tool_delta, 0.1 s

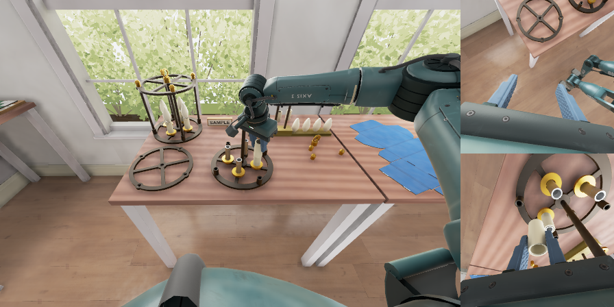R 97 356 450, 19 96 20, -72 0 69, 29. L -511 160 241, 30 90 31, 72 0 -69, 68. Base. Camera 515, 0 66 75, 100 0 0

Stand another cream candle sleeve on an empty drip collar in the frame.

R531540483499499500496 L499500500500500500500
